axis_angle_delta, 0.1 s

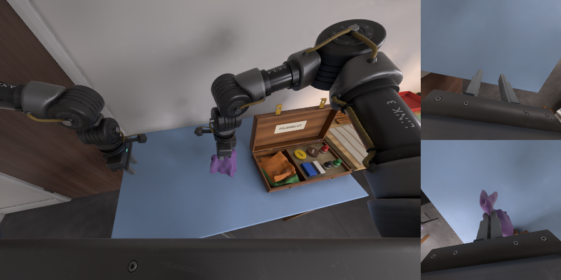R 427 -44 161, 0 0 -100, 100 5 0, 3. L 385 302 152, 0 0 -100, -98 -20 0, 36. Base. Head 0 52. Camera 126 0 647, 62 0 -78, 0 -100 0

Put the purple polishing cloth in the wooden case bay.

right position: -0.2 -0.7 0.0; rotation: 0.00 0.00 -1.00 10.0; gripper: 0.0
left position: 0.0 0.0 0.0
base: 0.0 0.0 0.0
head: 0.1 0.0
